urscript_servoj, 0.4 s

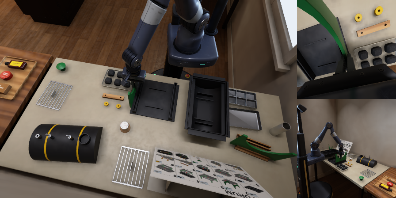R joints 48 42 102 0 36 -38, 326 -293 853, 0 0 -100, -17 -99 0, 8. Torso joints 521. Base. Camera 818 -218 1630, -47 0 -88, -3 100 1
servoj([0.8322, 0.7354, 1.7793, -0.0035, 0.6270, -0.6593])
rq_move(237)
set_torso([0.521])
set_base([0.000, 0.000, 0.0000])

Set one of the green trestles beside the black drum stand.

servoj([0.8263, 0.7320, 1.7828, -0.0029, 0.6266, -0.6542])
rq_move(254)
set_base([0.000, 0.000, 0.0001])
